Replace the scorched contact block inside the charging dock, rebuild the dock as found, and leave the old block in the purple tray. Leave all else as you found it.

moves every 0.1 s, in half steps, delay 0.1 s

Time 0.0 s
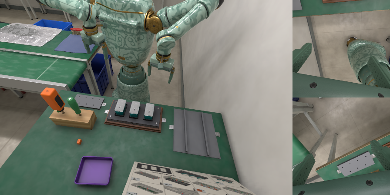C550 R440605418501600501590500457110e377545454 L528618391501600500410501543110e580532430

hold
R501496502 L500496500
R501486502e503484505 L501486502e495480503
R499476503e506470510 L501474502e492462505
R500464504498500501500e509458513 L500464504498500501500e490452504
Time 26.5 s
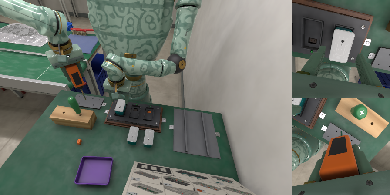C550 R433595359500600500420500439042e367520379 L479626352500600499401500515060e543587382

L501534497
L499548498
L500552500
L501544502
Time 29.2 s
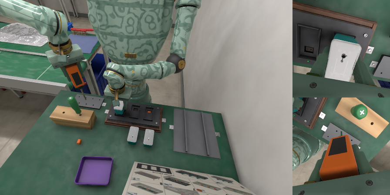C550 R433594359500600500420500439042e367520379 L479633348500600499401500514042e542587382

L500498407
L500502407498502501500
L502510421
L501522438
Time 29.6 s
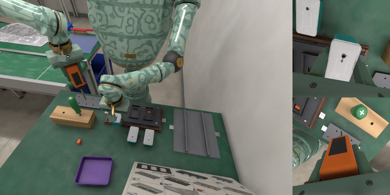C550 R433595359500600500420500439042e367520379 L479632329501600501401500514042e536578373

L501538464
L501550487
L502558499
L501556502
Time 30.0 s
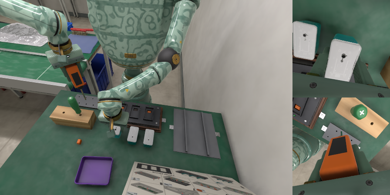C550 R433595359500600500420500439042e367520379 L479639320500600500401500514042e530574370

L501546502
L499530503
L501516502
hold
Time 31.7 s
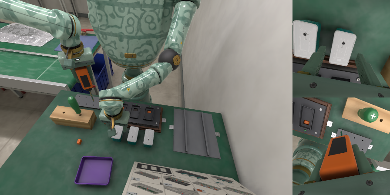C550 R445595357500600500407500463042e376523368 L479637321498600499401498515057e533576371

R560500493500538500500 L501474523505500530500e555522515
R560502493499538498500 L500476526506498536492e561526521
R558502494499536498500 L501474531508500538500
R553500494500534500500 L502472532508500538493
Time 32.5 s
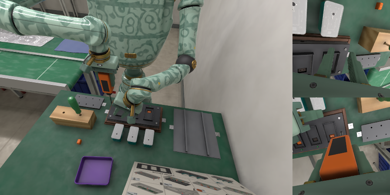C550 R468597354500600500401500514042e396531356 L480625333452588507413452513028e555587382

L502468537505500537500
L504468536506500539492
L505468535506500539500
R499496503 L505466535506500539495
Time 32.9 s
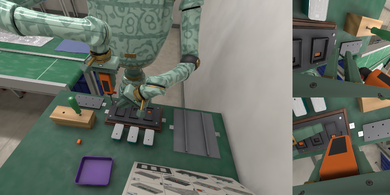C550 R468597354501600500401501514042e396532356 L481618341430571510430429511013e563591392

L504466536506500539500e513518554
Re503492498 L505468535506500536494e508516554
L505470530505500535500
L504476521504498526500
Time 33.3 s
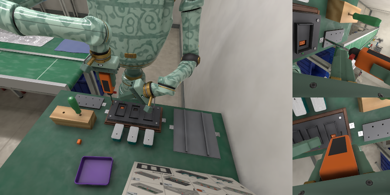C550 R468597354500600500401501514042e396531356 L482611349414549513452413508000e567595403

L502488511501498513500
R500498500 L500496504500500504500
hold
L500500500
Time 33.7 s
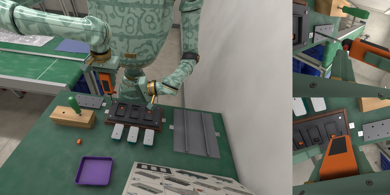C550 R468597354501600500401501514042e396531356 L482607352408537513463407506000e568596408

hold
hold
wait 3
L486502500
L472502501
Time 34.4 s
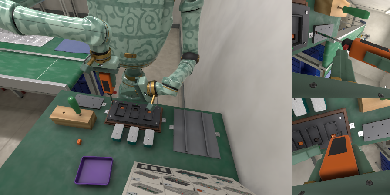C550 R468597354501600500401501514042e396531356 L482608351408537513463407506000e568596408

L469500503
L474500504
L479498504
L481498503
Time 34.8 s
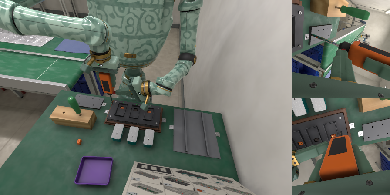C550 R468597354500600500401500514042e396531356 L476608352408537513463407506000e564596407

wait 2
L498498501
hold
L503498501
L521500499
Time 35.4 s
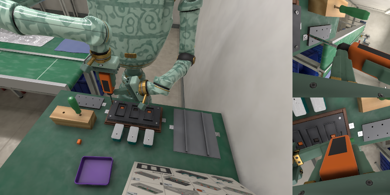C550 R468597354500600500401500514042e396531356 L474608352408538513463407505000e563597406

L543500494
L570502484500502496500e543488496
R500498500500498500500 L587506473498502489510e551482487
R499498491500486500500 L593510460498500478500e556474469
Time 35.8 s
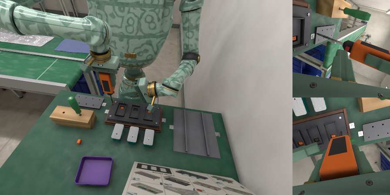C550 R468597354501600500401501514042e396531356 L485608349409540513461408506000e568595406

R498498482501472502500 L593514448497500469516e554466454
R496498479499466503500 L593516441495502465500e548462448
R496498479498464501500 L590516440495502465507e540460448
R496498479499464498500 L591516442495500463500e535460451
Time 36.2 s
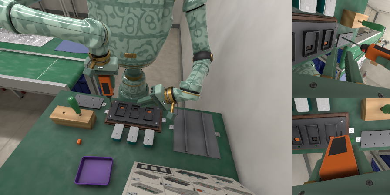C550 R467597350500600500400500493042e397529355 L506611338420559512441419509023e580588398

R495498482500464500500 L593514441495500463507e529458453
R496498479500466500500 L593514441495500463500e521460455
R496498479500466500500 L594514440495500463507
R496498479498466501500 L593514441495500463500
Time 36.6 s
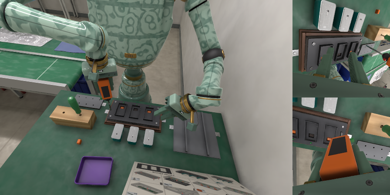C550 R467598345500600500406500467042e397526355 L526614324439579509422439512037e586580387

R496498483498468501500 L594512440494500464507
R498498489500480500500 L593512441494502464500
L593512441494502461507
L594510440494500461500
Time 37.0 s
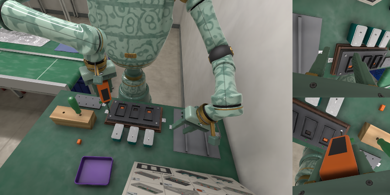C550 R466598342500600500414500450042e397524355 L546617311463593506408462514051e588571378

R501496502500500500500 L593510441494500464506
L589510443494502464500
L584508446495502465503
L564504459494500473500
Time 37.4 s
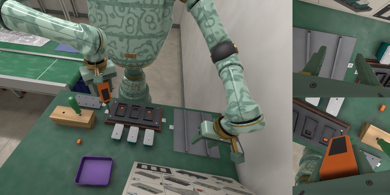C550 R466598342500600500414500450042e398524355 L567619298488599502402488515060e584564369

R498498501 L544504472495500482500
L522502486496500490500
hold
L498500501499500498500
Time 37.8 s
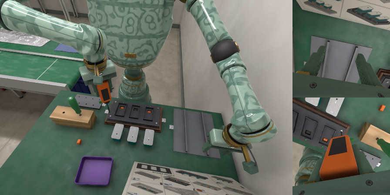C550 R466598342500600500414500450042e397524355 L575619292499600500401499514060e581560365

hold
R499500503
R497518507
R496534509 L500500500
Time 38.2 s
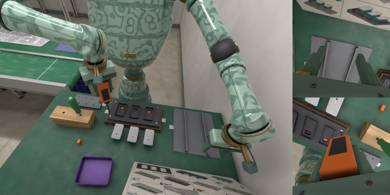C550 R466598342500600500414500450042e397524355 L575620292500600500401500514060e581560365

R496536509
R497530507500498500500
R498524504
R499518503
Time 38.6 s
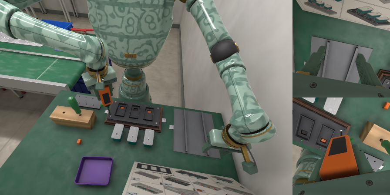C550 R465606344500600500414500449042e397529355 L575620292500600500401500514060e581560364

R500514504
R499514503500500500500
hold
hold
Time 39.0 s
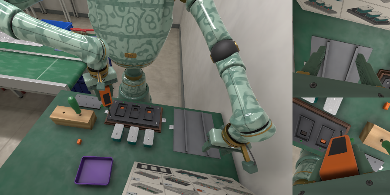C550 R466607344500600499414499449042e398530355 L575620292500600500401500514060e581560364

hold
hold
hold
hold
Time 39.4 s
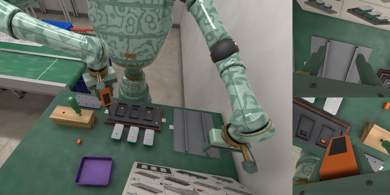C550 R466606344500600499414499449042e398530355 L575620292500600500401500514060e581560364

R498514501
hold
hold
R498514501
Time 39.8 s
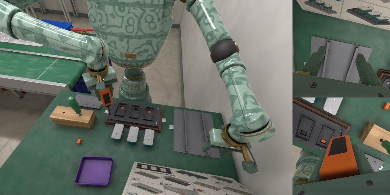C550 R466606344500600499414499449042e398529355 L575620292500600500401500514060e581560364

hold
R498514501
hold
R499514503
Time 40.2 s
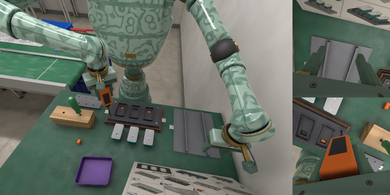C550 R466606344500600499414499449042e398529355 L575620292500600500401500514060e581560364

hold
hold
R498514501
hold
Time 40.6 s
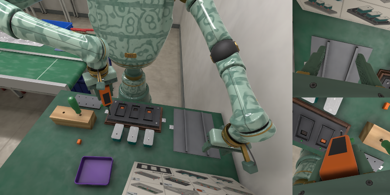C550 R466606344499600499414499449042e398529355 L575620292500600500401500514060e581560364

hold
hold
hold
hold
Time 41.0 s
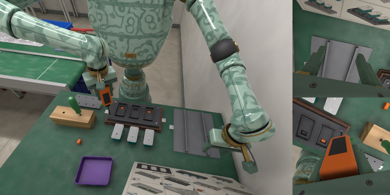C550 R466606344500600499414499449042e398529355 L575620292500600500401500514060e581560364

hold
R498514501
hold
R499512503
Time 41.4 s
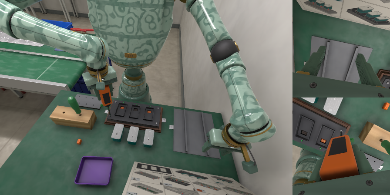C550 R466606344500600499414499449042e398529355 L575620292500600500401500514060e581560364

hold
hold
R498512501
hold
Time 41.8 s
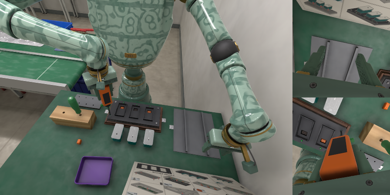C550 R466606344499600499414499449042e398529355 L575620292500600500401500514060e581560364

hold
hold
hold
hold
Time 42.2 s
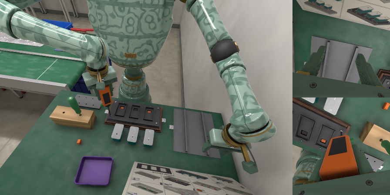C550 R466606344500600499414499449042e398529355 L575620292500600500401500514060e581560364

hold
hold
hold
hold
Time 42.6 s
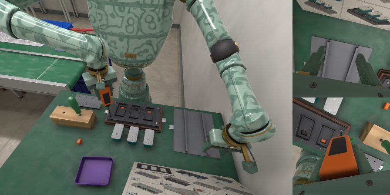C550 R466606344500600499414499449042e398529355 L575620292500600500401500514060e581560364

hold
hold
hold
hold
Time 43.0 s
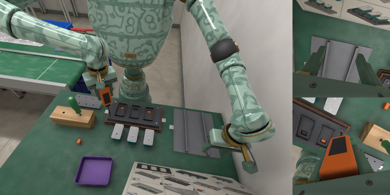C550 R466606344500600499414499449042e398529355 L575620292500600500401500514060e581560364

hold
hold
hold
hold
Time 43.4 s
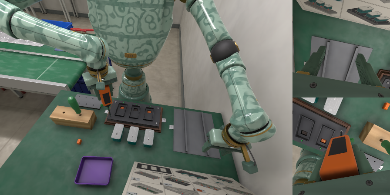C550 R466606344500600499414499449042e398529355 L575620292500600500401500514060e581560364

hold
hold
R498496501
R501480502
